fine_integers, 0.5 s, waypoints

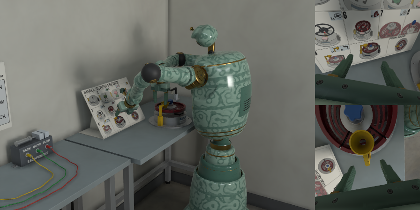R 353 127 162, 0 0 -100, -100 -1 0, 62. L 478 340 124, 65 -33 -68, -45 -89 -1, 70. Base. Camera -764 1918 784, 51 -81 -29, -84 -54 0
35278,12657,16151,22265,-22138,70,6167,47766,33967,12377,26523,-6392,11543,7020,0,0,0

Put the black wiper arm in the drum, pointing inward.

35347,12694,17392,22215,-22038,57,9467,47767,33976,12416,26511,-6396,11532,7020,1,-3,-5
